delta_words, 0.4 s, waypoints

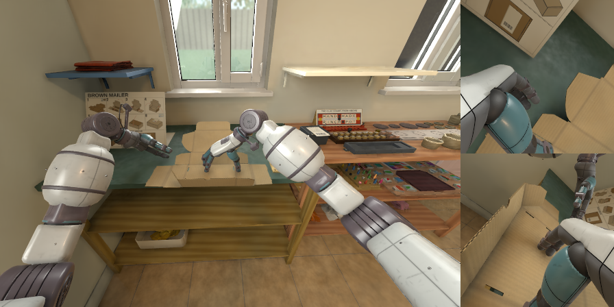R -33 424 551, 0 99 15, -100 -1 4, 116, tips 22 -9 152, 30 128 154, 5 126 154. L -287 377 615, 85 51 9, 43 -59 -68, 75, tips 21 -10 153, 30 -106 154, 6 -106 154. Base. Head -3 33. Camera 444, 0 53 85, 100 0 0

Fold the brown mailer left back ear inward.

R down 21 away 1 tipnear 1 tipright 2 close 14t503504501i500496501m501499501 L right 8 down 6 away 27 tipnear 11 ccw 5 tipright 2 open 1t501500500i500500500m500500500 B501500500 E500501
